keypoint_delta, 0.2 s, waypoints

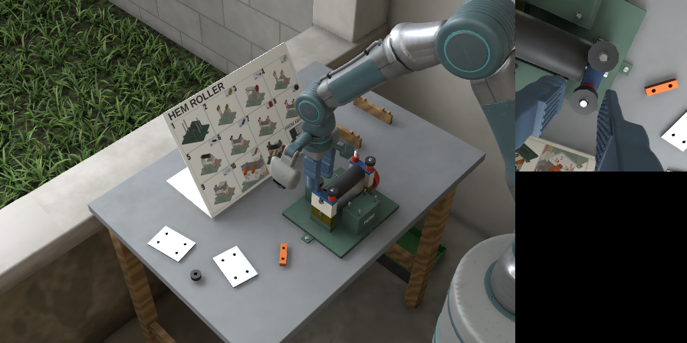R 100 1032 965, 0 100 0, -64 0 -77, 35. Base. Camera 1189, -2 72 70, 100 3 0

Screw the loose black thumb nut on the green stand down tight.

R508494497473500511527500487 B500500500
